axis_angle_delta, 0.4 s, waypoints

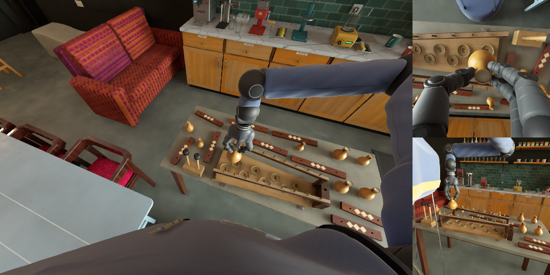R 528 -125 274, 0 0 -100, 32 95 0, 21, tips 0 -22 177, 15 22 178, -15 23 178. Base. Camera 129 -1 929, 57 3 -82, 5 -100 0

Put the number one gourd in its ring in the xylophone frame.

position: 0.0 2.6 -7.7; rotation: 0.83 -0.52 0.21 0.7; gripper: 0.7; thumb: 0.0 1.2 -0.4; index: 0.0 -0.9 -0.3; middle: 0.0 -1.1 -0.4
base: 0.0 0.0 0.0
